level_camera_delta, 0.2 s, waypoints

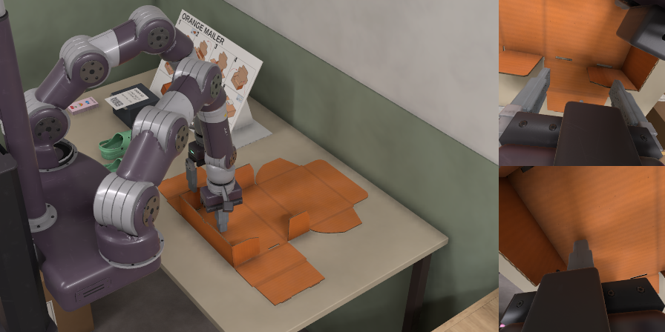R -68 1320 1517, 0 100 0, 92 0 40, 0. L -104 1264 1635, -1 100 -1, -81 -1 -58, 93. Base. Camera 1349, 0 60 80, 100 0 0

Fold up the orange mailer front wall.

R490447498500500500500 L499508499501500499501 B500500500
